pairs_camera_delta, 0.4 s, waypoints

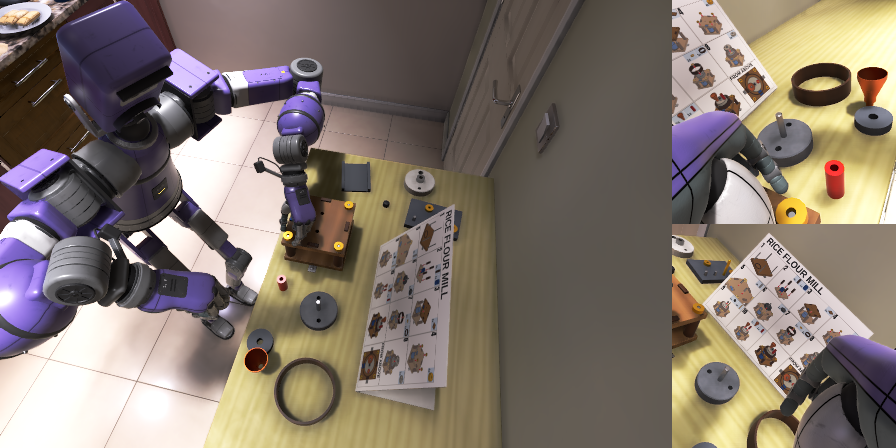R -233 146 647, -2 55 83, 99 -9 8, 28, tips 15 17 124, 15 76 125, 6 44 74, -10 40 66. L -122 28 951, -32 69 65, -59 -68 44, 25, tips 15 -19 124, 15 -74 125, 7 -44 74, -10 -40 66. Base. Camera 1786, 1 -55 -83

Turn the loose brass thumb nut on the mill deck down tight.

R: thumb thumb_x=+0 thumb_y=+0 thumb_z=+0 middle middle_x=+0 middle_y=+0 middle_z=+0 ring ring_x=+0 ring_y=+0 ring_z=+0 | L: position x=-5 y=-3 z=+4 rotation rx=+6.3 ry=+7.1 rz=-4.6 grip=-1 thumb thumb_x=+0 thumb_y=+0 thumb_z=+0 index index_x=+0 index_y=+0 index_z=+0 middle middle_x=+0 middle_y=+0 middle_z=+0 ring ring_x=+0 ring_y=+0 ring_z=+0 | base forward=+0 left=+0 turn_left=+0.0
